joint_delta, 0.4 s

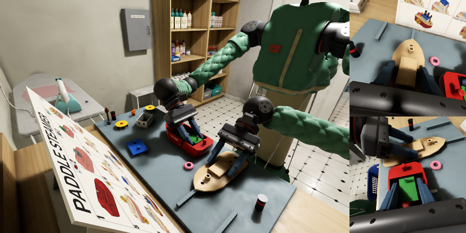R joints 54 15 -45 79 -96 78 -50, 887 99 945, -6 76 -65, 100 7 0, 42. L joints 44 39 -47 107 -164 74 54, 906 232 937, 80 7 -60, 9 -100 0, 59. Torso joints 684. Camera 1235 442 1300, -53 -70 -48, -80 60 1

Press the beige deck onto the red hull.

L500500500500501499500460
